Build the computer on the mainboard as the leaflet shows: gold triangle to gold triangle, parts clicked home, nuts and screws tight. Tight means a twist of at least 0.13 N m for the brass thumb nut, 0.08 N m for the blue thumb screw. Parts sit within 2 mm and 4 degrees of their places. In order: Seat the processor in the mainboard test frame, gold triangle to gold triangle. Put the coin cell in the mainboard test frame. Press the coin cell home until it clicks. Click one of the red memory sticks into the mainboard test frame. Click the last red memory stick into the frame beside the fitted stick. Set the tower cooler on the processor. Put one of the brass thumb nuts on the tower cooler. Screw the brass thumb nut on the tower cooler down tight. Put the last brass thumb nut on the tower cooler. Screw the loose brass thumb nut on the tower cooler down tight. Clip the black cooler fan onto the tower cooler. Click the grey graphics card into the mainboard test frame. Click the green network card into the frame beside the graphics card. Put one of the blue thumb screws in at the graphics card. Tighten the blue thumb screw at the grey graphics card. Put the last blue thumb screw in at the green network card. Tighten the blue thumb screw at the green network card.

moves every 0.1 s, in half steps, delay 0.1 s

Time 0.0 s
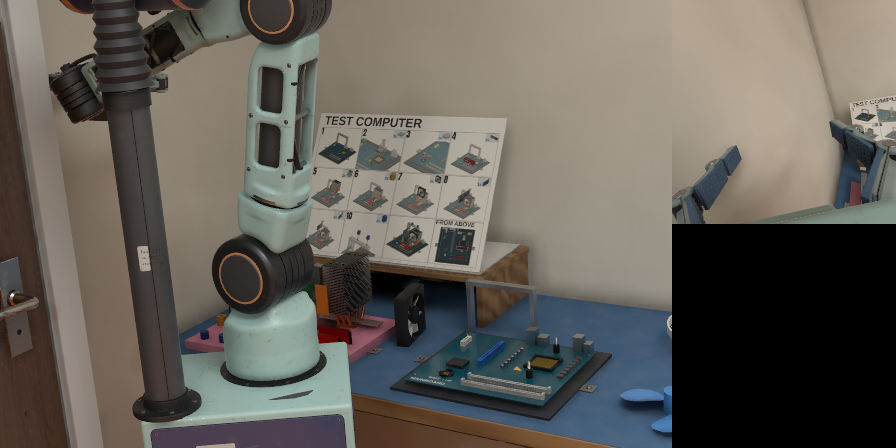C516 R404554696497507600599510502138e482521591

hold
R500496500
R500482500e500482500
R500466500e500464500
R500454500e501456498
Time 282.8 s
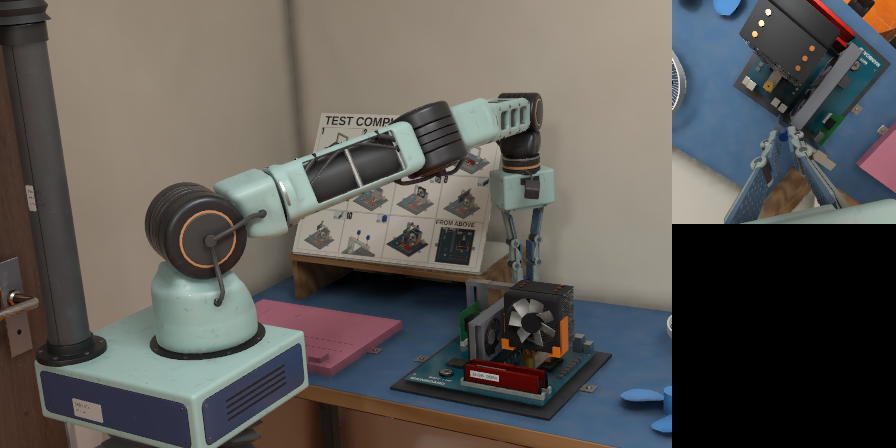C516 R570651697500600500402500482014e526574622

R500500500500524500500
hold
hold
R500500500500516500500
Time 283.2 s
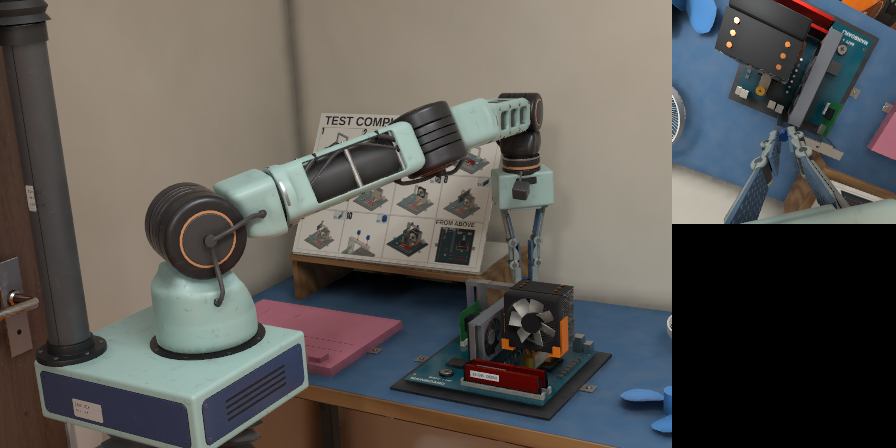C516 R570651697500600499400500492014e526574622

R500500500500530500500
R500500500500522500500
hold
hold
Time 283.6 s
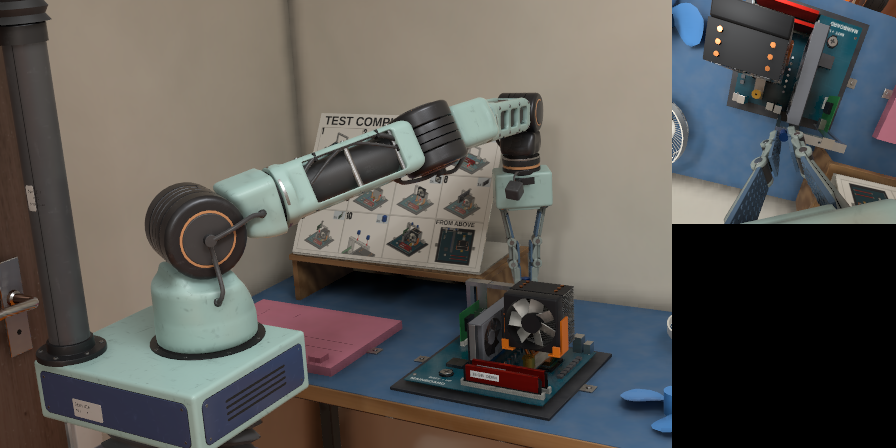C516 R570651697500600499400500506014e525574622

R500500500500502500510
hold
hold
hold
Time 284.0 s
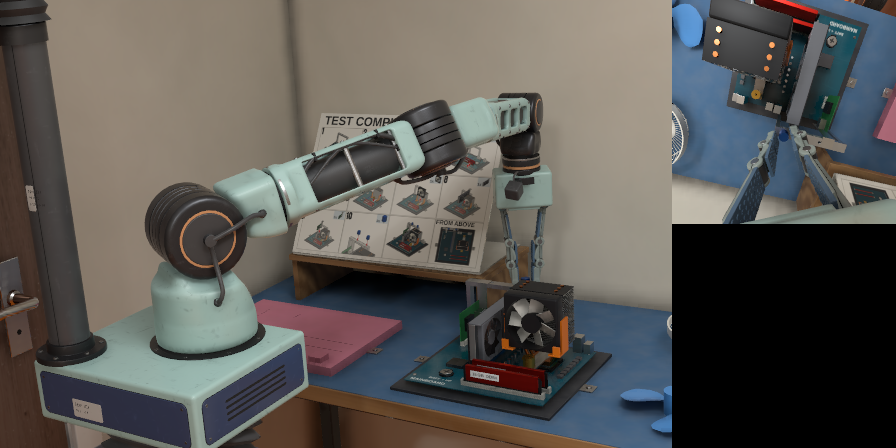C516 R570651697500600499400500506024e525574622

R500498500
R500494500
R500490500
R500486500
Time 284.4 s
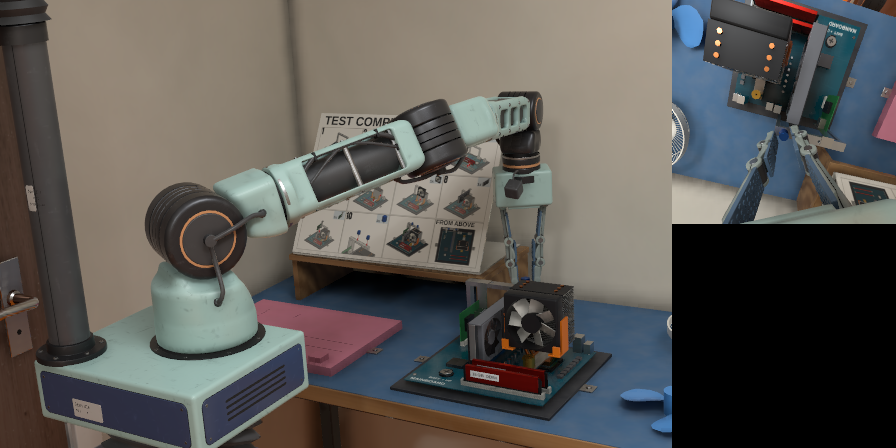C516 R570649697500600500400500507024e525573622

R500484500
R500490500
hold
hold
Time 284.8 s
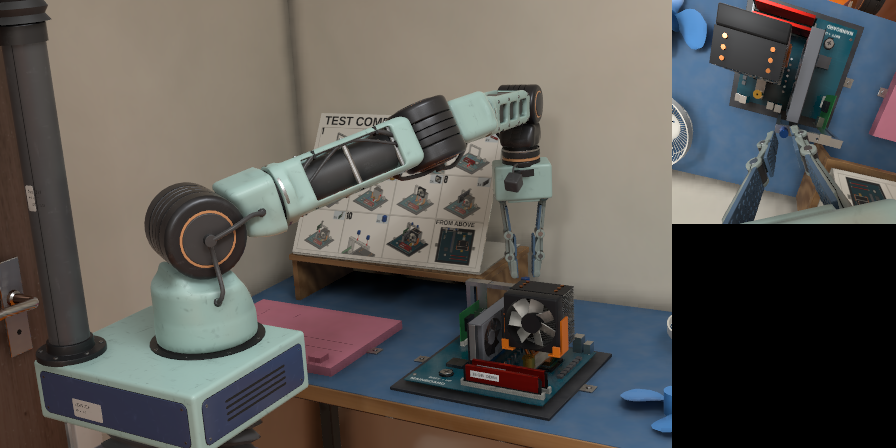C516 R570647697500600500400500507024e525572622

R496494500500494500500
R488488501500486500506
R475486506500474500500
R460492509500462500500
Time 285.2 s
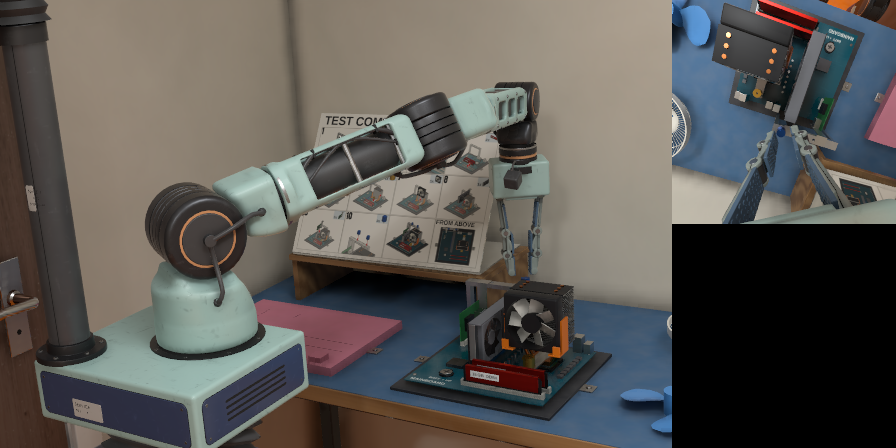C516 R568645697500600500400500496030e525570621

R438496512500446500500
R421498515500436500500
R404498518500432500500
R389502521499430502500
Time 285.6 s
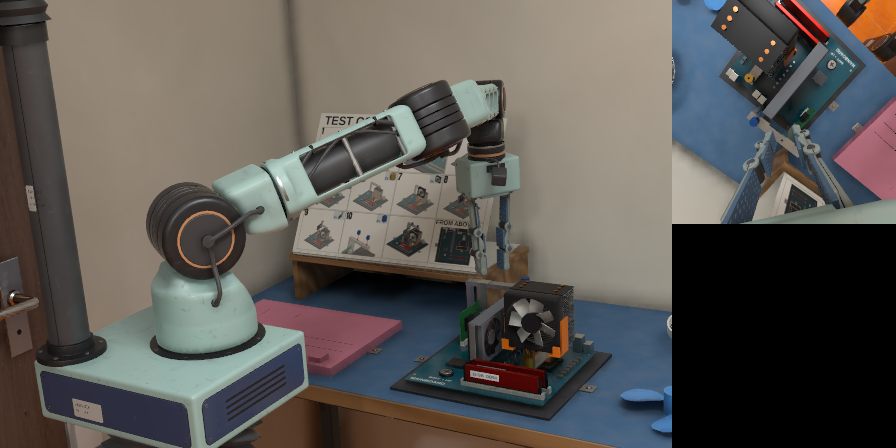C516 R551645700501600500412501452030e526565617

R384504523499434502500
R382506522500438500500e494494508
R382506522502442501500e493498514
R381508524501444503500e489502523
